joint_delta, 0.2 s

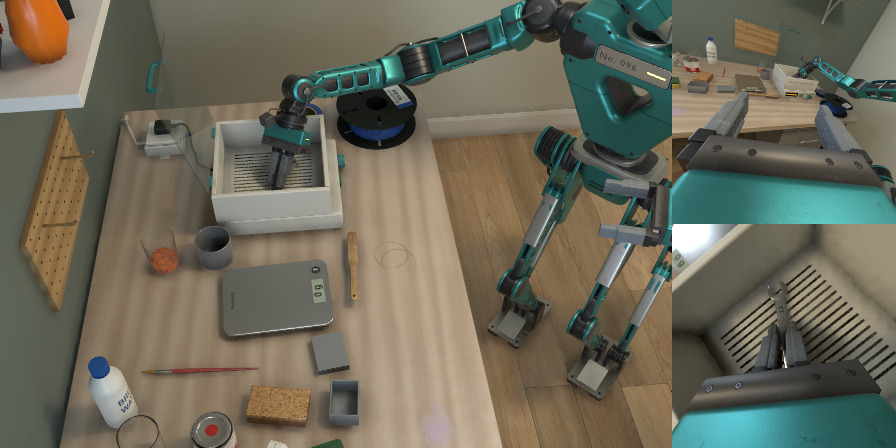R joints 43 48 -10 53 -115 68 -39, 599 -534 821, 61 17 -78, 26 -97 0, 13. L joints 11 57 -8 128 114 -38 141, 409 129 1015, 40 -91 -7, -91 -41 8, 94. Torso joints 118. Camera 1413 407 2006, -49 -46 -73, -66 75 -3

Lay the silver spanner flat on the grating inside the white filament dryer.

R500499500499500499499521
